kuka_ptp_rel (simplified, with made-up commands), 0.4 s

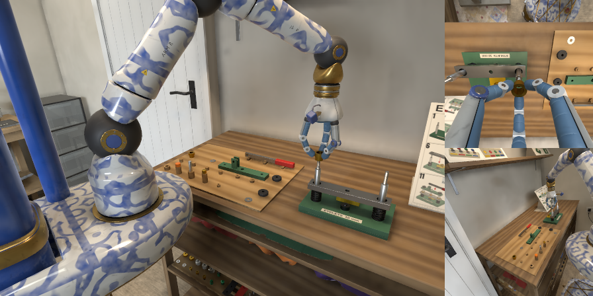R joints 20 33 -8 89 4 61 -102, 509 -222 174, -3 0 -100, 30 95 -1, 22, tips 0 -19 147, 16 9 147, -16 10 146. Torso joints 535. Base. Camera -104 -559 464, 59 72 -38, 76 -65 -6

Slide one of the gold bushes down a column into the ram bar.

PTP_REL {A1 0.10, A2 0.78, A3 0.14, A4 0.52, A5 0.08, A6 -1.30, A7 -0.05}
GRIP(6.6)
